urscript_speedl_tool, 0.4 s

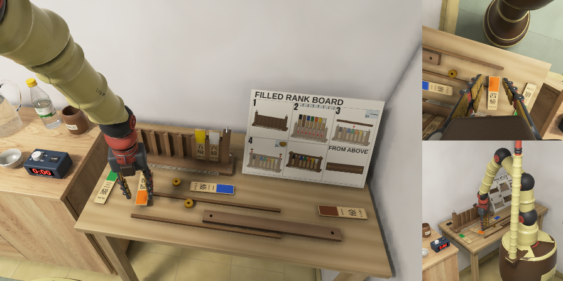R -215 724 490, 1 100 -3, -99 1 -17, 50. Base. Camera 1605, 0 72 70, 100 0 0

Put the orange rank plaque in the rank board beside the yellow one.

speedl(in_tool([-0.004, 0.009, 0.052, -0.07, 0.19, 0.21]), a=5)
rq_move(159)
set_base([0.000, 0.000, 0.000])
